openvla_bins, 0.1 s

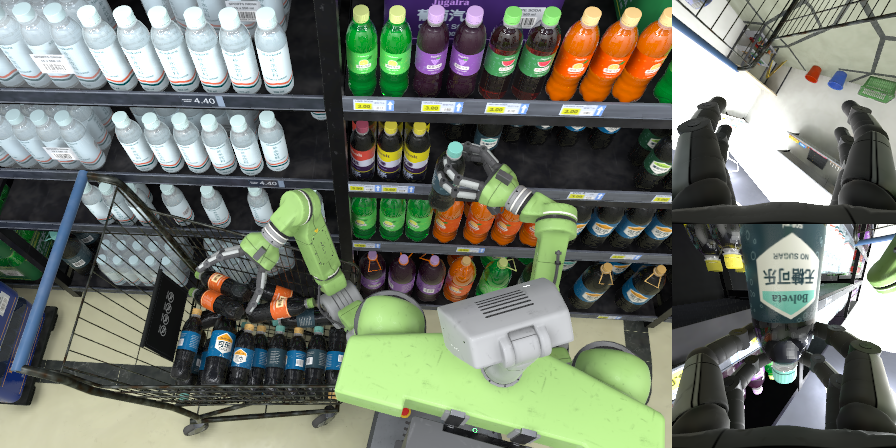R 255 -140 1270, -76 -55 34, -64 69 -34, 54, tips 19 -34 146, 18 36 146, -18 21 146, -18 -20 146. L -250 144 1348, -68 72 13, 74 66 14, 126, tips 18 73 147, 18 -73 147, -18 -74 147, -18 73 147. Base. Camera 2432, -5 -46 -88

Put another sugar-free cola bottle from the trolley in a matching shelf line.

134 127 132 129 131 131 79 128 128 128 128 128 128 128 128 128 128 128 128 126 129 133 134 130 129 255 128 128 128 128 128 128 128 128 128 128 128 128 128 128 128
